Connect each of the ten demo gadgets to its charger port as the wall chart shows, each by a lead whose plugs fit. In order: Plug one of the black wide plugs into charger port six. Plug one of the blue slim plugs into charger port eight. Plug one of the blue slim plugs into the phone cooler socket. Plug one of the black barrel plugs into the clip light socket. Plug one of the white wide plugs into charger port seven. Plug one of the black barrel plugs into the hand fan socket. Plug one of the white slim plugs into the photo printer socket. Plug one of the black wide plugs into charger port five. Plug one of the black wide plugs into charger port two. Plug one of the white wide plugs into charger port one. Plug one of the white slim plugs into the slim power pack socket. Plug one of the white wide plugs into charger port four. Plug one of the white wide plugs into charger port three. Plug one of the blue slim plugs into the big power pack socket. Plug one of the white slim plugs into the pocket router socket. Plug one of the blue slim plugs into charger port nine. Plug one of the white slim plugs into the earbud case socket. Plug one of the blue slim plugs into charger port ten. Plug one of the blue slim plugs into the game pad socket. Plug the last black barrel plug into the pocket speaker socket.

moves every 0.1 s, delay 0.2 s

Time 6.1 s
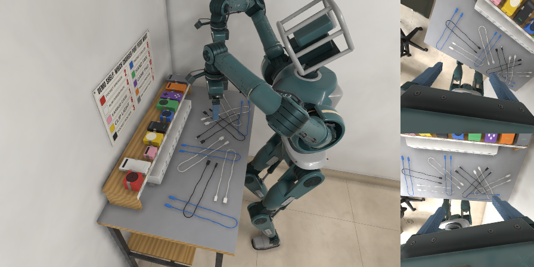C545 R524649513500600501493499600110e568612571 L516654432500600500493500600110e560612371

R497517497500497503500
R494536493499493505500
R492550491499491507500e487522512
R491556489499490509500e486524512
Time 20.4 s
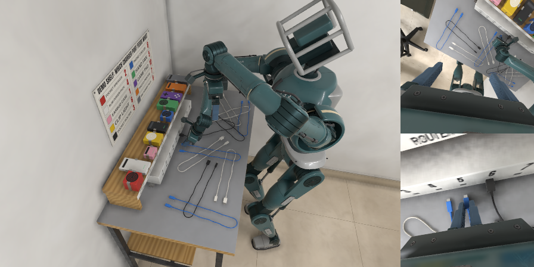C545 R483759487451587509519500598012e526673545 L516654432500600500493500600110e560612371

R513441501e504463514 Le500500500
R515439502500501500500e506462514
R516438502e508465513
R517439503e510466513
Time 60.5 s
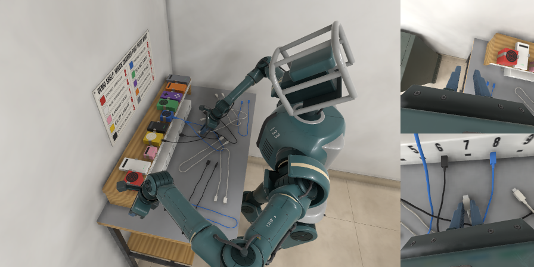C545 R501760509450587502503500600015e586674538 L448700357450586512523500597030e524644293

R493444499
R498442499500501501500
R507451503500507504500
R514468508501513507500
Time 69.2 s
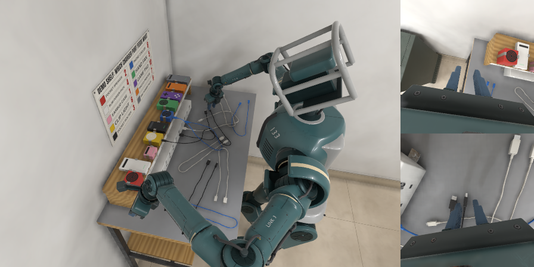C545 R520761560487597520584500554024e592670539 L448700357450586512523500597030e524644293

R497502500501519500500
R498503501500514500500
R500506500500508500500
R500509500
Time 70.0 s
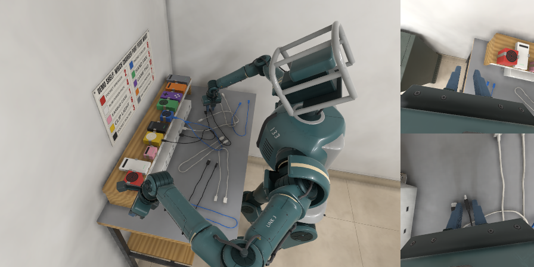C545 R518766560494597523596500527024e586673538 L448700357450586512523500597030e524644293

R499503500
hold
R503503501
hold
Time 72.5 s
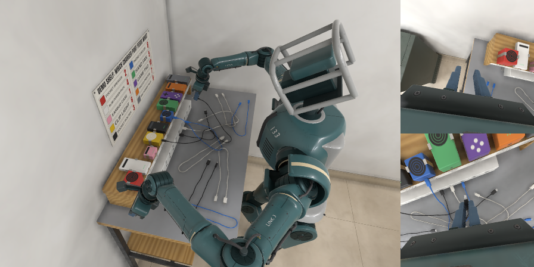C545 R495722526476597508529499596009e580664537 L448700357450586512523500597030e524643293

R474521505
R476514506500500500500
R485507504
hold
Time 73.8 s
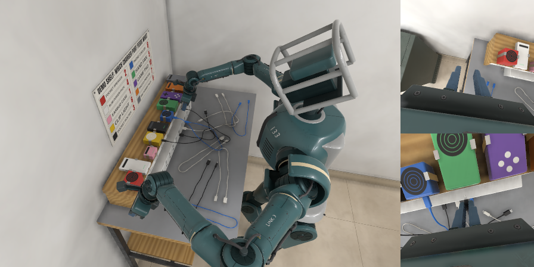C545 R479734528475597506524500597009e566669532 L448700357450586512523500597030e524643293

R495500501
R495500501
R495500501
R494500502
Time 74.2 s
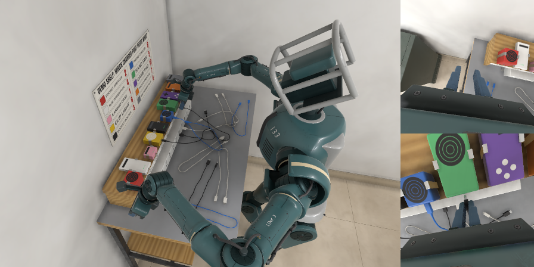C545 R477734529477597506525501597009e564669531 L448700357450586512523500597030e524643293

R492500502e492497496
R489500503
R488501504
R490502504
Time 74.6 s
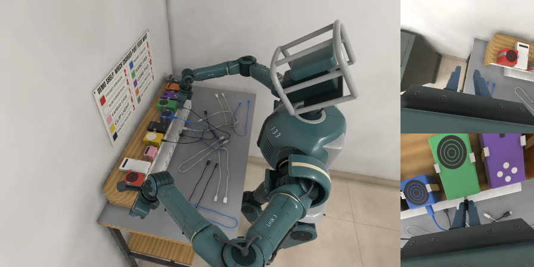C545 R475734529478597505525501597009e561668529 L449699356450586512523500597030e524643293

R492502503
hold
hold
R498501501
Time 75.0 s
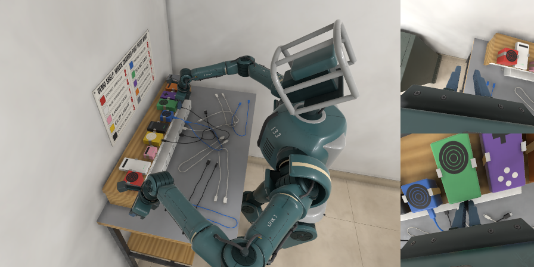C545 R474734529478597505525501597009e560668529 L449699356450586512523500597030e524643293

R502501500
R503501500
hold
hold
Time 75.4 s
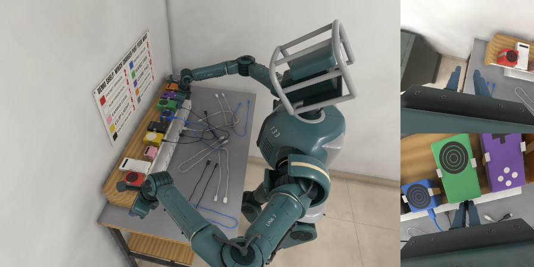C545 R474734529476597506525500597009e562668530 L448700357450586512523500597030e524643293

hold
R500500500500500500500
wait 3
R501500500500500500513
hold
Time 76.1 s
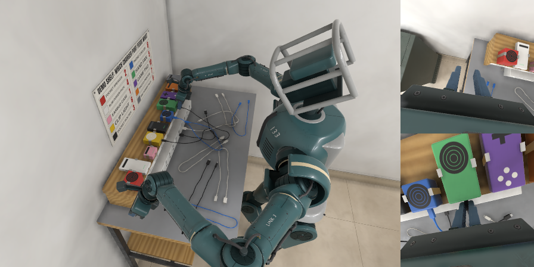C545 R474734529476597506525500597009e562668530 L448700357450586512523500597030e524643293

hold
hold
hold
hold
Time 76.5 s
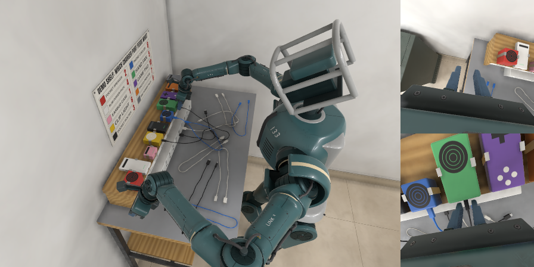C545 R474734529476597506525500597022e562668530 L448700357450586512523500597030e524643293

R509486498
R520474496501500502500
R529472495503501510500
R534477493505501518508
R540480492506500523500
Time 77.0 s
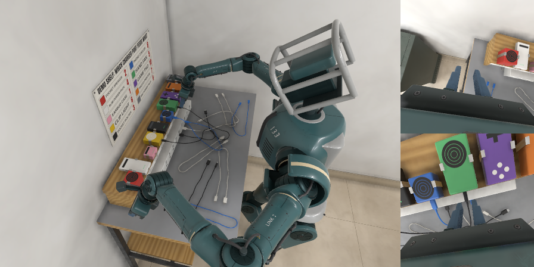C545 R481726528470595508525500597022e572665535 L448700356450586512523500597030e524643293

R544482490508499528500
R543483489508499528500
R536486488506499524500
R524490491504499517500
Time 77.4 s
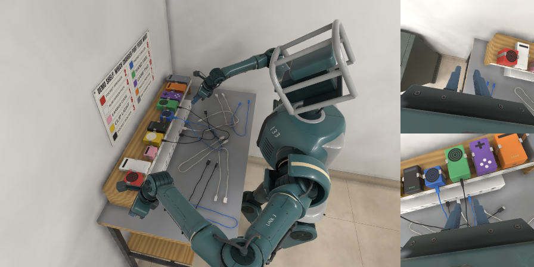C545 R499718524437576517526499597030e604663539 L448700357450586512524500597030e524643293

R511496495
hold
hold
R500500501500500500500
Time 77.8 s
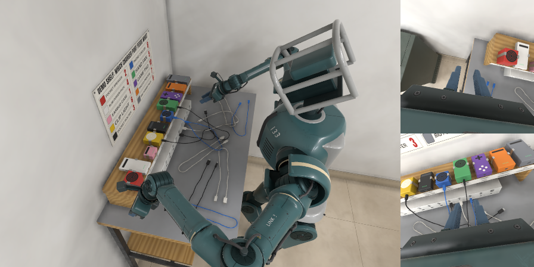C545 R506715522426565519525500597030e615662538 L448700356450586512523500597030e524643293

hold
hold
hold
R500501499499500500500
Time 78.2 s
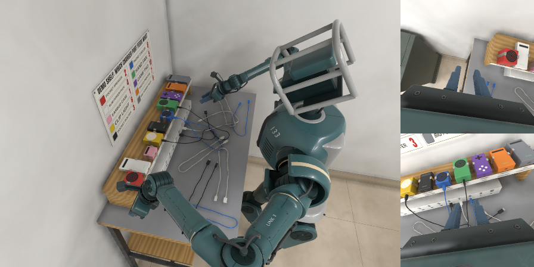C545 R506715522426565519525500597030e615662538 L448700357450586512523500597030e524643293

R499501497497500500500
R499502494495501500500
R499502491493501499500
R499503488490501499500
R498503487488501500500
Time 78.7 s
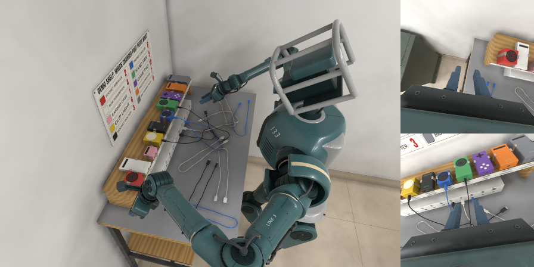C545 R506716519427566515526507596030e614662538 L448700357450586512523500597030e524643293

R498503484486502500500
R498502481483502499500
R498501479481502499500
R497500477479503499500
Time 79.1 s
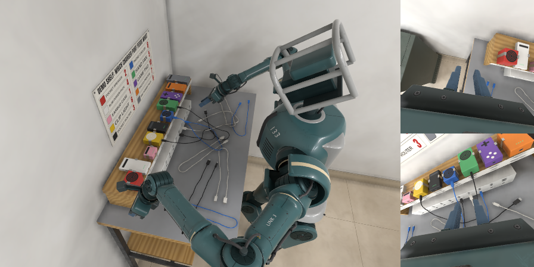C545 R505717513428569503529526592030e613662538 L448700357450586512523500597030e524643293

R496498474477504499500
R496496473475505498500
R495493472473505498500
R494489471471506498500
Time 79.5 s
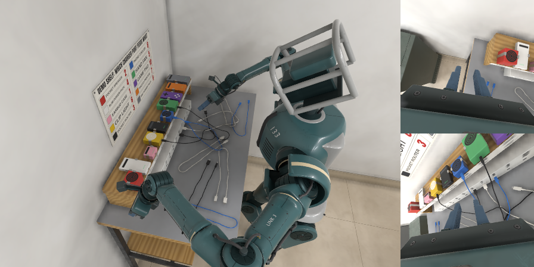C545 R503716502429569484535554577030e611663539 L448700357450586512523500597030e524643293

R493486471469507498500
R492483472468508498500e495504500
R491480474466509497500e495507500 Le499502500
R490476477465510497500e496506499
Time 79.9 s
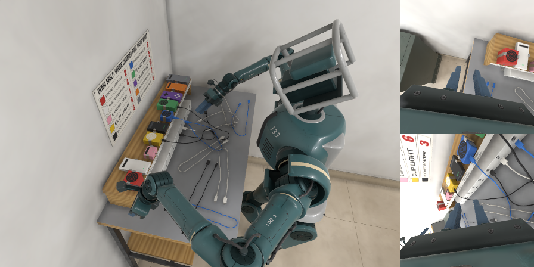C545 R501710490428559463544579542030e609663539 L448700357450586512523500597030e524643293

R488474481463511496500e495505499
R486470485462512496500e495506499
R485470490461513495500e496507500
R484469496460514494500e496507500
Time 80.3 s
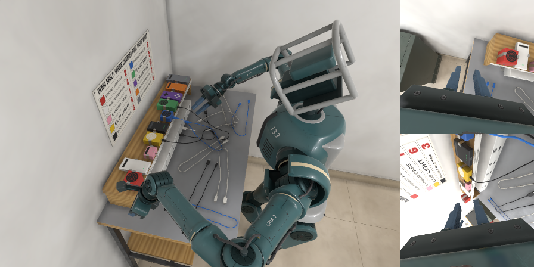C545 R496699482424539448552585489030e607666539 L448700357450586512523500597030e524643293

R483469502458515493500e496510499
R483472508458516492500
R483476514458516491500
R483479520457516491500
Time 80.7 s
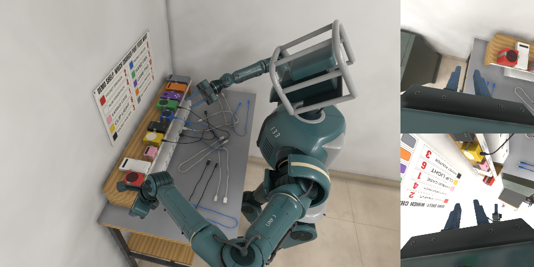C545 R489687483416516449551554433030e605670539 L448700357450586512523500597030e524643293

R484485526457517490500
R486491529457517489500
R488496531458517488500e499510498
R490503533458517487500e501511498
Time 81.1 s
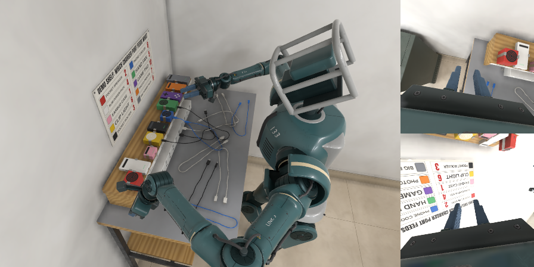C545 R482680493406503465535494406030e604674538 L448700357450586512523500597030e524643293

R493510534458517486500e503511498
R496516533458517486500e503509498
R499522529459516485500e503511497
R502525526460516484500e503511497
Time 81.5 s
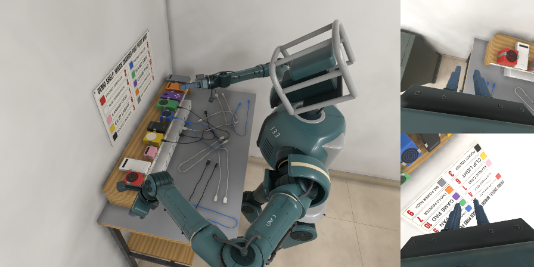C545 R479684507401508486505435424030e605678538 L448700357450586512523500597030e524643293

R506529523461515484500e504510497
R509531519462515484500e505509497
R512532514464514484500e505508497
R514532510465513483500e505508497
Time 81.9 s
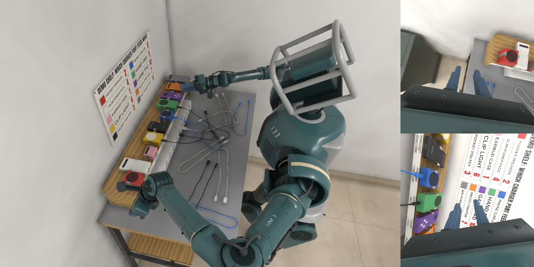C545 R481696517404528498474407474030e607682536 L448700357450586512523500597030e524643293

R516532505466513483500e505508497
R517529500467512484500e505507497
R518527497469510484500e506506497
R519523494471509485500e506506497
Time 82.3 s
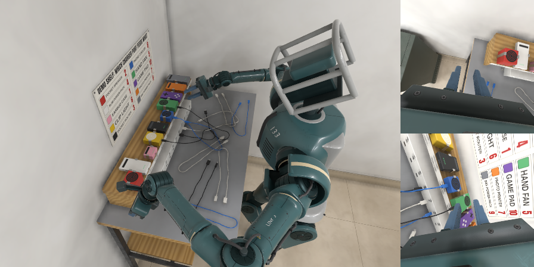C545 R488709520413549495451417527030e610685535 L448700357450586512523500597030e524643293

R519519491473508486500e506505497
R518516489474507487500e506506497
R517512489476506488500e505503498
R516509488478505489500e505503498
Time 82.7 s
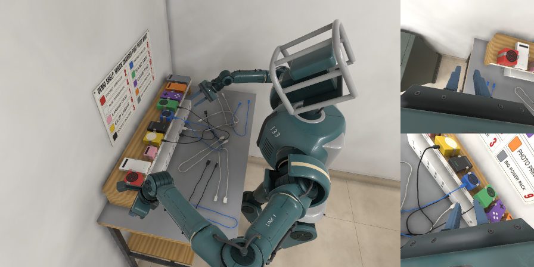C545 R496717516424562482442447562030e612688534 L448700357450586512523500597030e524643293

R515506489480504490500e504503498
R514505489482503491500
R512503490485502492500
R510501491487501493500
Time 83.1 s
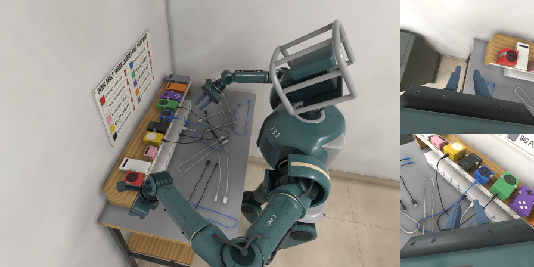C545 R502720511432565467441477577030e615689533 L448700357450586512523500597030e524643293

R509500492489501494500
R508500494491501495500
R505499495493501497500
R503499497496501498500
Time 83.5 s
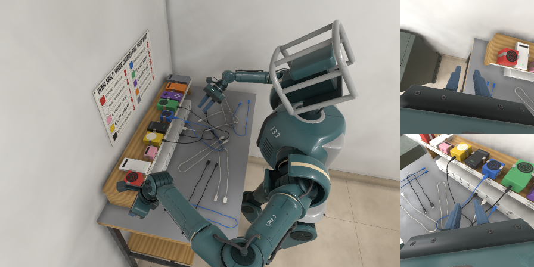C545 R506720508437565457441496580030e616690532 L448700357450586512523500597030e524643293

hold
hold
hold
R498506513503500496500
R496511528506500491500
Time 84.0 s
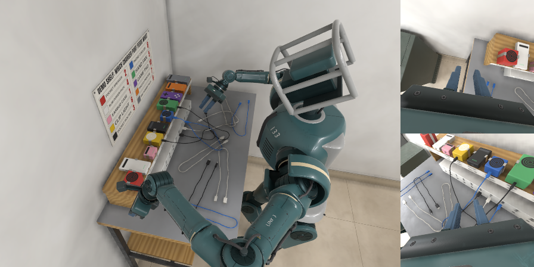C545 R507720507438564455441500581030e616690532 L448700357450586512523500597030e524643293

R495516541509500487500
R495521546510500485500
R496529544509501487500
R496538537507501490471
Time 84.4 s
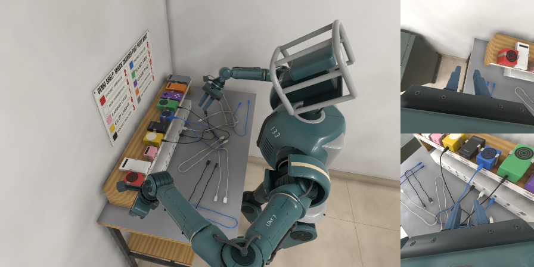C545 R505726520448576462441500581030e607687535 L448700357450586512523500597030e524643293

R498545529505500493500
R499547521503500496500
R500544513502500498500
R500537507
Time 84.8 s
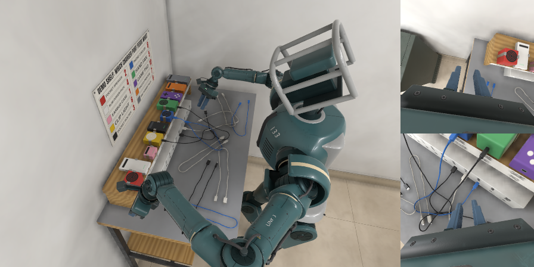C545 R503742534459586469441501581013e599694532 L448700357450586512523500597030e524643293

R501531503
R501527501501501500529
R500516500
R500506500500500500500
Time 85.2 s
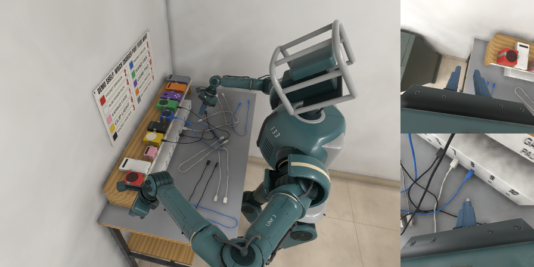C545 R503757537460586470441500581000e596700529 L448700357450586512523500597030e524643293

hold
hold
hold
hold
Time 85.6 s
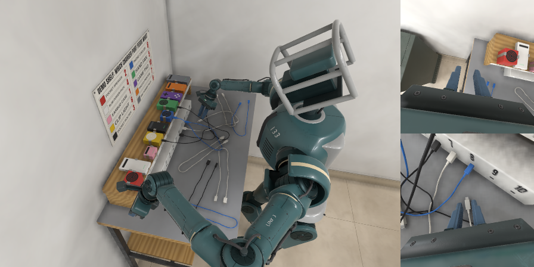C545 R503760537460586470441500581029e596701529 L448700357450586512523500597030e524643293

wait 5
R501505500500503500500
R501509499501506500500
R501510499501505500500
R501509500
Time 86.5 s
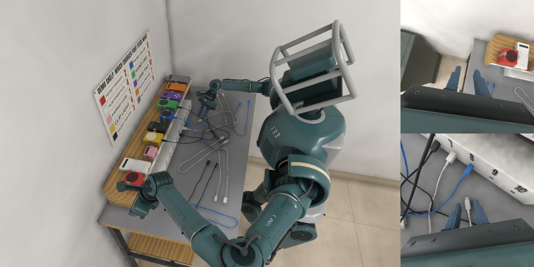C545 R504761537459587471443500582029e597701528 L448700357450586512523500597030e524643293

R501508501
R500506500
R500504500
R500503500
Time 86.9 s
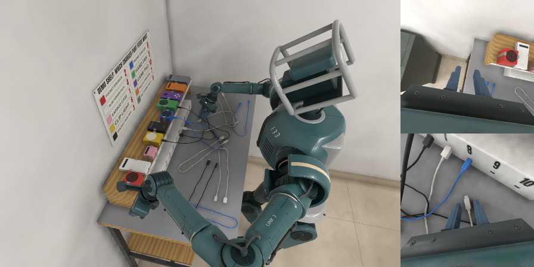C545 R504764537458587473446500584029e597702528 L448700357450586512523500597030e524643293

R500502500
hold
R500502500500500499471
hold
hold
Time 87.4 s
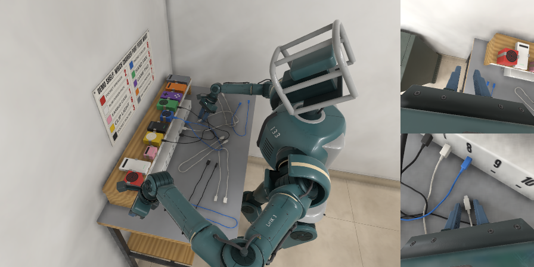C545 R504765537458587473446500584029e597703528 L448700356450586512523500597030e524643293

hold
hold
hold
hold
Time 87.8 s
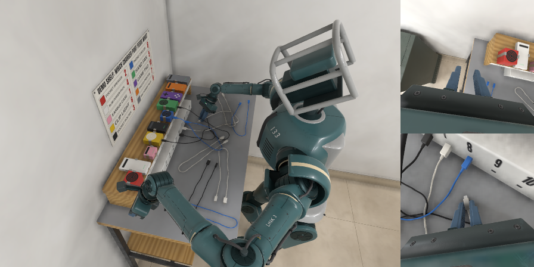C545 R504765537459587473446500584012e597703528 L448700356450586512523500597030e524643293

hold
R499486500
R499469501
R502455505
R506449508
R510445513
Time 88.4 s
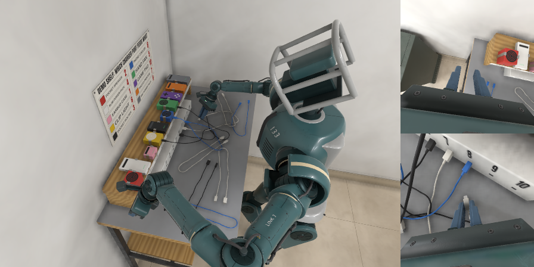C545 R504757537459587473446500584012e599698530 L448700357450586512523500597030e524643293

R511444516499501501500
R509447521499506501500
R506453526499513501500
R498469531500522501500
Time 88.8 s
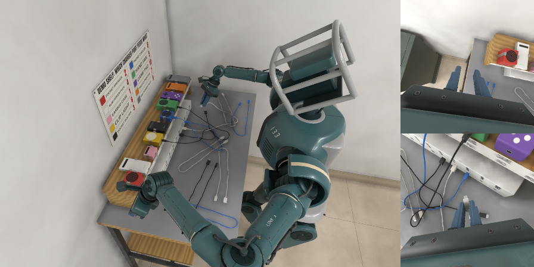C545 R508734543457587474447500585012e604686535 L448700357450586512523500597030e524643293

R491487532500528502500
R485501531500531503500
R484508529500532503500
R483511526500531502500
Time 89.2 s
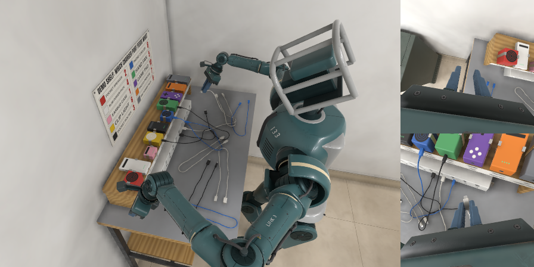C545 R506723556450586489478500598012e604683536 L448700357450586512523500597030e524643293

R483513524501527502500
R479516519501518501500
R477519514500509501500
R476517508500504500500
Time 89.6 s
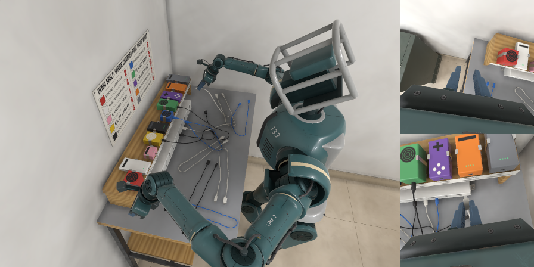C545 R499728567447584511520500598012e597689535 L448700357450586512523500597030e524643293

R478512505
R486505502
hold
R500500500
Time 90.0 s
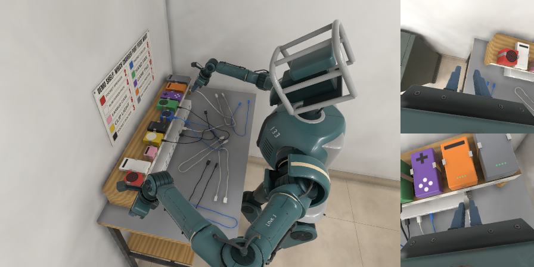C545 R489734570448585513525500597012e586693532 L448700357450586512523500597030e524643293

hold
hold
R500500500
hold
hold
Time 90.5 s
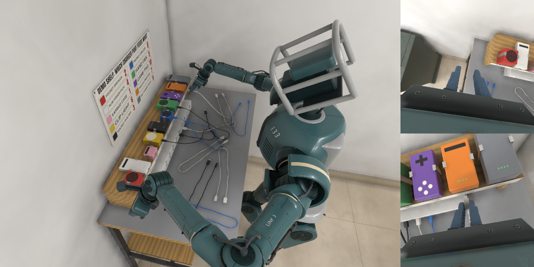C545 R489734570448584513525500597012e586693531 L448700357450586512523500597030e524643293

R498499501500499501500
R496498502
R495498502
R496499502
R496500502
R496500501
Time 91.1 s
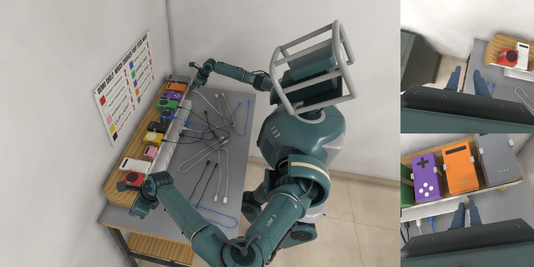C545 R487733571447584513524500597012e584693531 L448700357450586512523500597030e524643293

R496500501
R495500501
R494500501
R493500501
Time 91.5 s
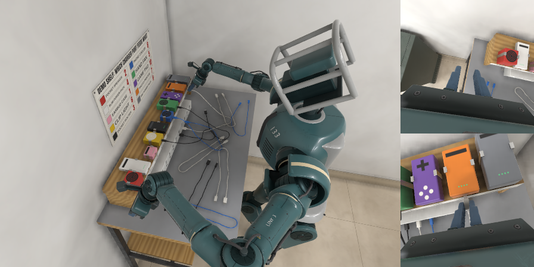C545 R486733571447584513524500597012e582693531 L448700357450586512523500597030e524643293

R492500502
R491500502
hold
hold
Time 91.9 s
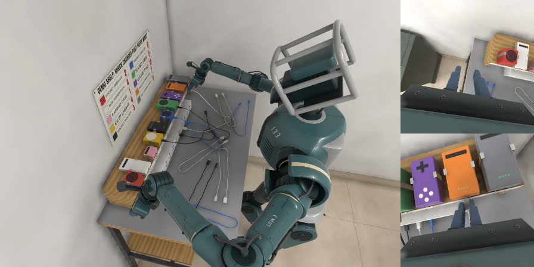C545 R485733572448585513524500597012e579693530 L449699356450586512524500597030e524643293

hold
hold
R499500499
R502500499
R502500498
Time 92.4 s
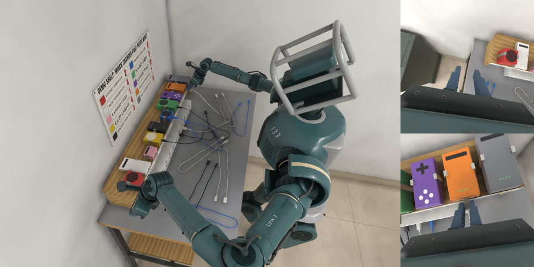C545 R484733572448585513524500597012e579693530 L448700356450586512523500597030e524643293

hold
hold
R500499500500500500500
hold
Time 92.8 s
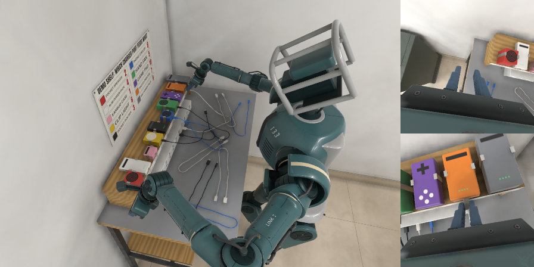C545 R484733572447584514524500597012e580693530 L448700357450586512523500597030e524643293

hold
hold
R501499500500500500513
hold
hold
